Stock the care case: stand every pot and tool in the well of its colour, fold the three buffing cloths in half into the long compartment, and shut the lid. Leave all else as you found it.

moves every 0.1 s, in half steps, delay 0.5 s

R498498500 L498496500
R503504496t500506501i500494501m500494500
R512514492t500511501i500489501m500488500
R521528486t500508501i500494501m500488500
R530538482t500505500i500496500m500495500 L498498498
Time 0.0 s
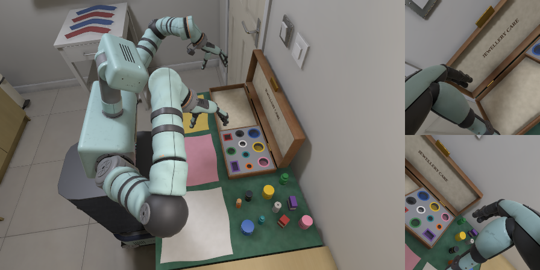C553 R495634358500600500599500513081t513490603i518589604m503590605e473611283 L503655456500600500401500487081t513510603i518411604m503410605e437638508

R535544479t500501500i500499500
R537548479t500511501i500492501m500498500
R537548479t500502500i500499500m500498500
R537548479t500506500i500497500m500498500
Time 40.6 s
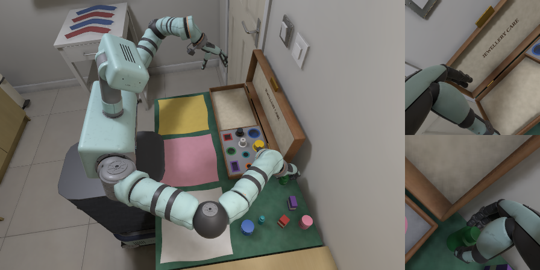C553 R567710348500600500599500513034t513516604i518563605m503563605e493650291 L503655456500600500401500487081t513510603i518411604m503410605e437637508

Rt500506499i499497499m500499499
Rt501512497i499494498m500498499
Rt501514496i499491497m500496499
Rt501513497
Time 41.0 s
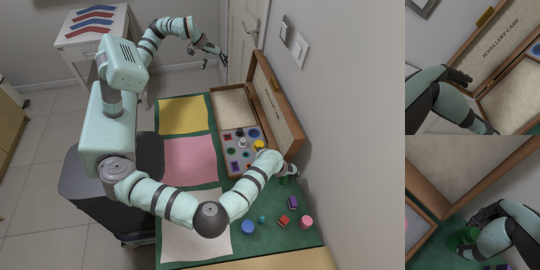C553 R567710348500600500599500513027t513518605i518558606m503558605e493650291 L503655456500600500401500487081t513510603i518411604m503410605e437637508

Rt501513497i500490498m500495499
hold
hold
hold
R496480501
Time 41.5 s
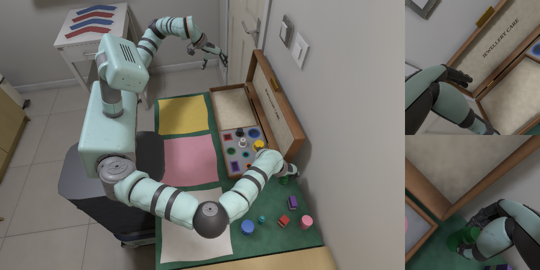C553 R567710348500600500599500513025t513520604i518558605m503558605e493650291 L503655456500600500401500487081t513510603i518411604m503410605e437637508

R496462501
R494444499
R486436499
R462450496
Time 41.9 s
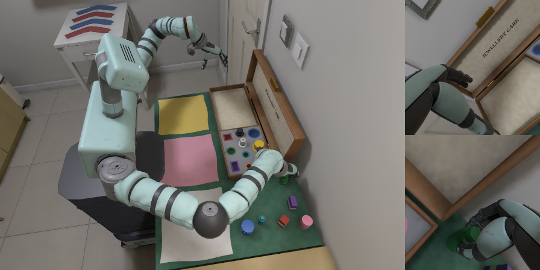C553 R567710348500600500599500513024t513520604i518557605m503557605e493650291 L503655456500600500401500487081t513510603i518411604m503410605e437637508

R439468498
R428484501
R423494508
R428498524
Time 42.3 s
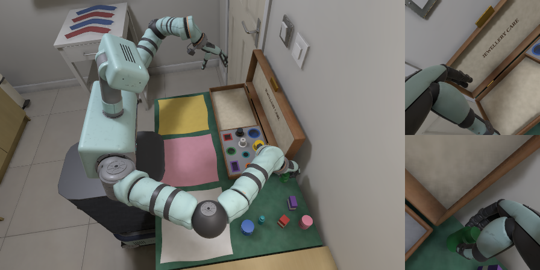C553 R566703348500600500599500513024t513520604i518557606m503557605e493646290 L503655456500600500401500487081t513510603i518411604m503410605e437637508

R434498541
R442498553
R447498556
R449498559
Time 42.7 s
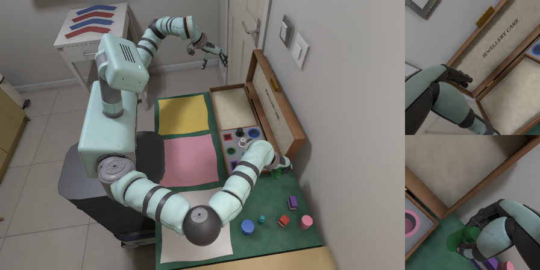C553 R555696348501600500599499513024t513520604i518557606m503557605e488640284 L503655456500600500401500487081t513510603i518411604m503410605e437637509

R447498558
R447496558
R447496558
R449496559
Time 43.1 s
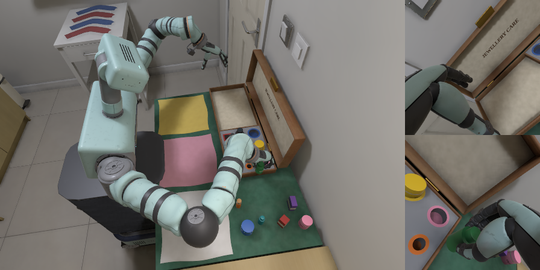C553 R541696356501600500599499513024t513520604i518557606m503557605e488638285 L503655456500600500401500487081t513510603i518411604m503410605e437638508

R450500555
R458510546
R469522532
R482526517
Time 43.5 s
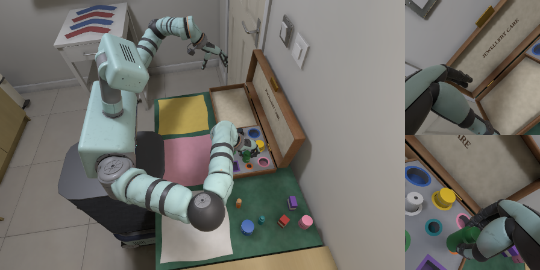C553 R530696369501600500599499512024t513520604i518557606m503557605e492637293 L503655456500600500401500487081t513510603i518411604m503410605e437637508

R493522505
R498512498
hold
hold
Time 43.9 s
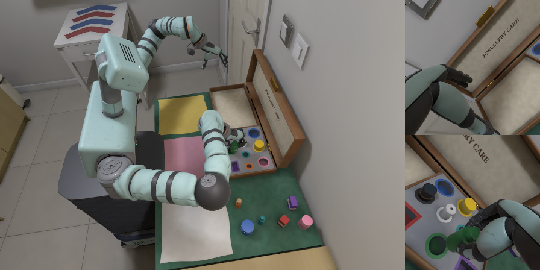C553 R518698382500600500599500512024t513520604i518557606m503557605e497636307 L503655456500600500401500487081t513510603i518411604m503410605e437637508

hold
R496498497502500498500
R496498497503500495500
hold
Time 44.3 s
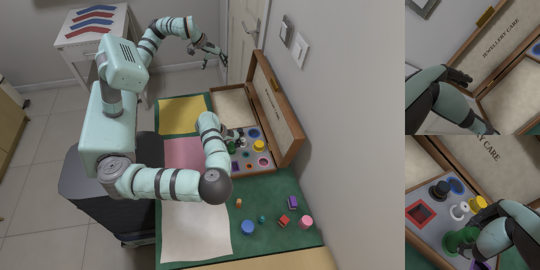C553 R517702383500600500599500513024t513520604i518557606m503557605e497638308 L503655456500600500401500487081t513510603i518411604m503410605e437638508

R498500498
R498502498
R498504500
R498506500
R498508498
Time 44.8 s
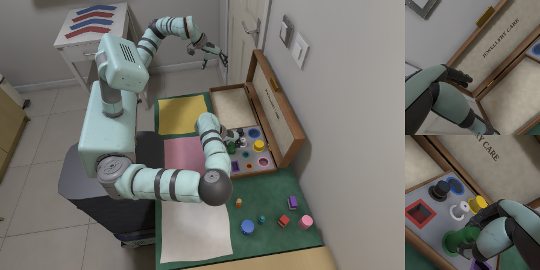C553 R517702383502600501599498513024t513520604i518557606m503557605e497638307 L503655456500600500401500487081t513510603i518411604m503410605e437638508

R498508498
R498508500
R498508500
R498508498
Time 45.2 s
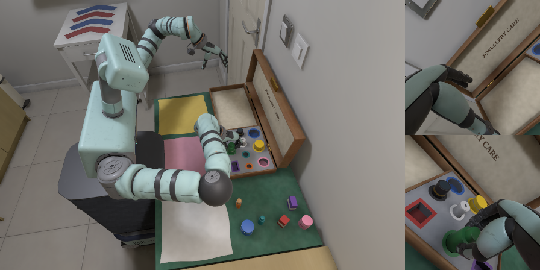C553 R517703383503600501599497513024t513520604i518557606m503557605e498639308 L503655456500600500401500487081t513510603i518411604m503410605e437638508

R498508498
R498506498
R498502498
hold
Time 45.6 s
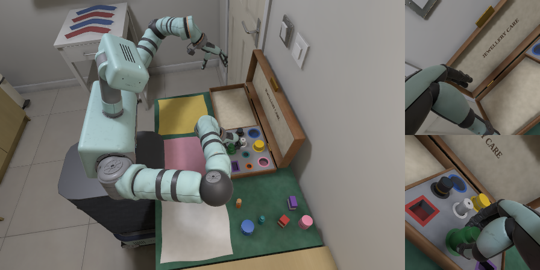C553 R517706383503600501599497513024t513520604i518557606m503557605e498640308 L503655456500600500401500487081t513510603i518411604m503410605e437638508

hold
Rt500510498i499493498m501497499
Rt500503500i500498500m500499500
R498498498t500499500i500501500m500501500
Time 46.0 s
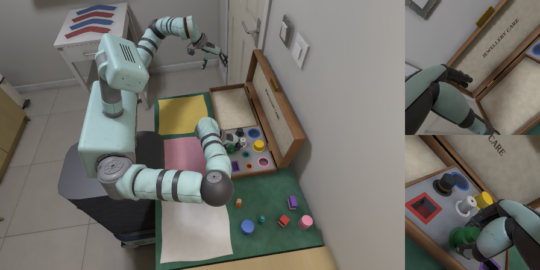C553 R517708383503600501599497513024t513520604i518557606m503557605e498642308 L503655456500600500401500487081t513510603i518411604m503410605e437638508

Rt500499500i500502500
Rt500499500i500502500m500502500
Rt500498500i500502500m500503500
Rt500495500i500506500m500506500
Rm500506500
